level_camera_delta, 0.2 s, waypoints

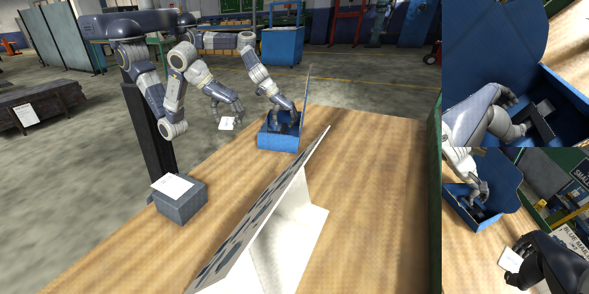R -5 318 681, 0 100 0, 99 0 -13, 43, tips 15 17 124, 21 75 126, 4 75 125, -12 72 122, -28 90 109. L 236 455 886, 0 100 0, -92 0 38, 44, tips 15 -17 125, 21 -76 125, 4 -77 126, -13 -76 121, -27 -79 110. Base. Camera 521, -4 53 85, 100 8 0

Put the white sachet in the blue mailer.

R524509523500503500485t500513498i500492499m500495499r500499500l500500500 L495466520500502499501i500500500m500500500r500500500l500500500 B500500500
